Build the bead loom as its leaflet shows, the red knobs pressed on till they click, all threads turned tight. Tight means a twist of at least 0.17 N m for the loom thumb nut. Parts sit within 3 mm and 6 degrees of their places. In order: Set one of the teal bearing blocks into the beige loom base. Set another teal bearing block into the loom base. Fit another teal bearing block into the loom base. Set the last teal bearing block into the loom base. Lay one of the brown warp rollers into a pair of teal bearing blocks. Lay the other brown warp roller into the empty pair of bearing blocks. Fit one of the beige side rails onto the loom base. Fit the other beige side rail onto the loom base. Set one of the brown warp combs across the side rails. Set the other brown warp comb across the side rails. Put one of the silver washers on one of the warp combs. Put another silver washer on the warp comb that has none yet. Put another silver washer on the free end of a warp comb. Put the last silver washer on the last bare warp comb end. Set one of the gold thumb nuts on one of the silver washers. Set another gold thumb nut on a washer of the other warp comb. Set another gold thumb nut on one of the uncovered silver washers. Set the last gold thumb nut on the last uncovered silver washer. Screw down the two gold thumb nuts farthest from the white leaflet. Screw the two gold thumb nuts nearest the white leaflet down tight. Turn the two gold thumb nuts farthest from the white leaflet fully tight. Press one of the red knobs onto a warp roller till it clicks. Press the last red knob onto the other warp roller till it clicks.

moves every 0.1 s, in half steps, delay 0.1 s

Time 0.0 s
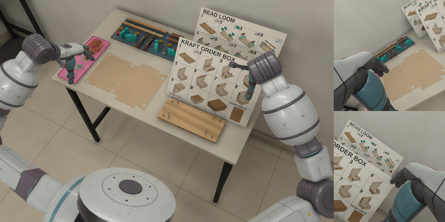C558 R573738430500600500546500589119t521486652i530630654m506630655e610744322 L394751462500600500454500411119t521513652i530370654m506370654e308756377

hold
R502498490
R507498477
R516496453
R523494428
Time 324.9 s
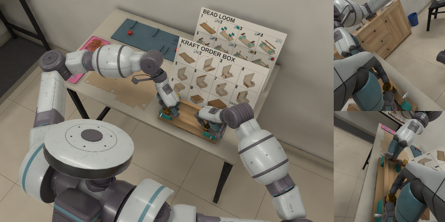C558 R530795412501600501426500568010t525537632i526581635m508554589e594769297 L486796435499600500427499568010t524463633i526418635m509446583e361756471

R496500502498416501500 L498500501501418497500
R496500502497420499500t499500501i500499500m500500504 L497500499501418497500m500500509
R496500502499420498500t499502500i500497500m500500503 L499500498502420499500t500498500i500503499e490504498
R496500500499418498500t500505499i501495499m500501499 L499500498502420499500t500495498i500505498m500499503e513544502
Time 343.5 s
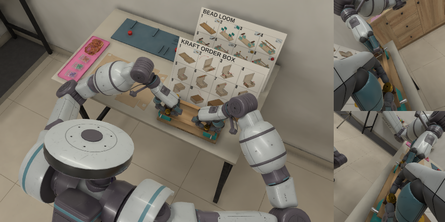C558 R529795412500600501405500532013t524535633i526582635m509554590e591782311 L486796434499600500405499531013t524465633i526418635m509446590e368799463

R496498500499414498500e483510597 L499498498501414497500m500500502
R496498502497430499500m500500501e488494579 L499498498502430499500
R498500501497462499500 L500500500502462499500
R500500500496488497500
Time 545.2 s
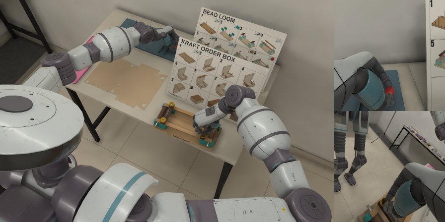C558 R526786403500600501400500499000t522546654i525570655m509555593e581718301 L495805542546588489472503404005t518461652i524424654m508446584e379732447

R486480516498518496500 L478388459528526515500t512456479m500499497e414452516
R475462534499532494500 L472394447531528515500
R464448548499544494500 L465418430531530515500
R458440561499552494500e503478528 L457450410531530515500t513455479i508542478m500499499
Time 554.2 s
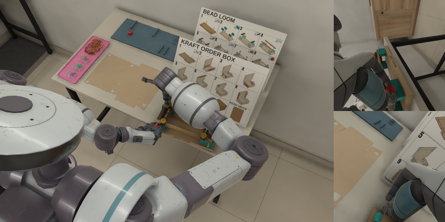C558 R488805454490597476542526587003t522540654i524570655m509555593e553738352 L472801417538548579410501543006t524461653i524425654m509444579e327741432

R500506500t497483501 L498500505
Rt497488501 L497500504
Rt497493501 L498500501
Rt497497501 Lt504456479i509543477
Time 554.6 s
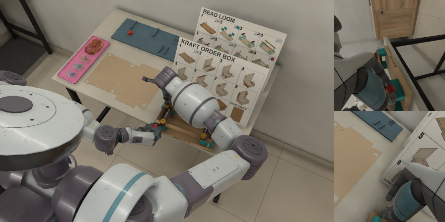C558 R489806455491597477541525587013t521530655i524570655m509555593e553738352 L471801416538548579410501543005t524460653i524424654m509444579e327741431

Rt498500500
Rt498503500
Rt499505499
R501504497t499506499
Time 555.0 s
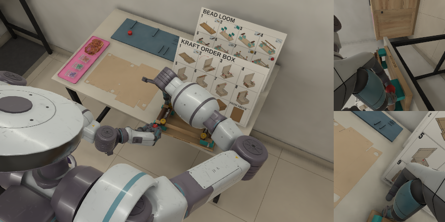C558 R488806455491597477541525588009t520534655i524570655m509555593e553738352 L471801416538548579409501543005t523460653i524425654m509444579e327742431

R501498502t500506499
R504488507t501506499 L499500503
R505472513t502507499
R507456512
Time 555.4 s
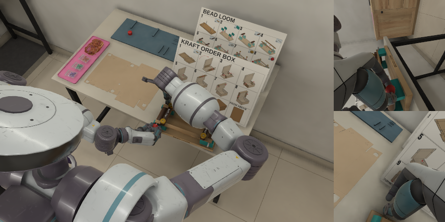C558 R489805455491597477541524588001t520541654i524570655m509555593e553738352 L471801416538547580409501542005t523460653i524425654m509444579e327741431

R504438512e509468513
R501426506e511462512
R501418502e513462511
R498428496e511470508
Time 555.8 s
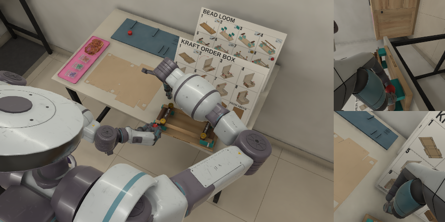C558 R490791457491597478541524588000t521545654i524570655m509555593e555732354 L471801416538547580409501542005t523460653i524425654m509444579e327741431

R498446496 L497502499
R498466496498500501500 L498500496
L496500493
R500496500
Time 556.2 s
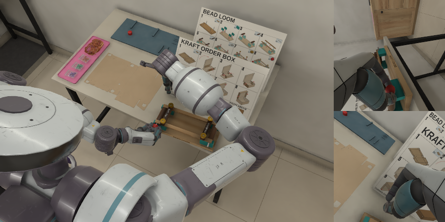C558 R489781456491597477541524588000t521545654i524570655m509555593e556727355 L471801416538547580409501542005t522460653i524424654m509444579e327741431

hold
hold
hold
L498500505500504500500
L498500513500506500500
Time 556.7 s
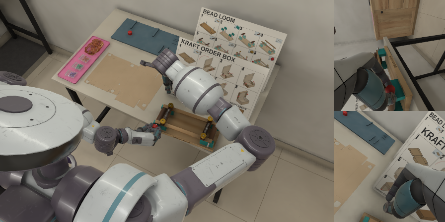C558 R489781457491597477541525588000t521545654i524570655m509555593e556727356 L471801416538547580409501542005t522460653i524424654m509444579e327742431

L499500519500508500500
L501500522500510500500
L501500522500510500500
L502500521500510500500e493474513
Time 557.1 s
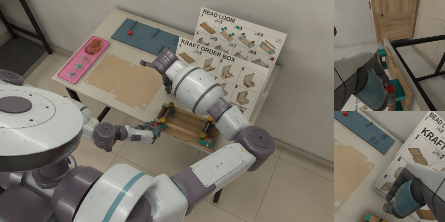C558 R489781456491597477541525588000t521545654i524570655m509555593e556727356 L471801418542547578412501547005t522460653i524424654m509444579e325738432

L502500521500508500500
L502500521498508501500
L502500512498506501500t507457479
hold
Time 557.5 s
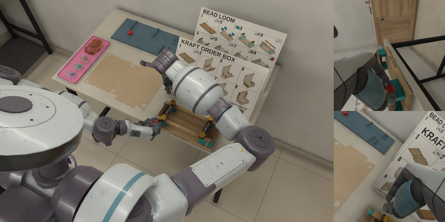C558 R489781457491597477541525588000t521545654i524570655m509555593e556727356 L471801422546548575415501552005t522460653i524424654m509444579e323734434

L500500500
hold
R502500499 Lt504466486i506533485
R514500493 Lt501488497i502512497
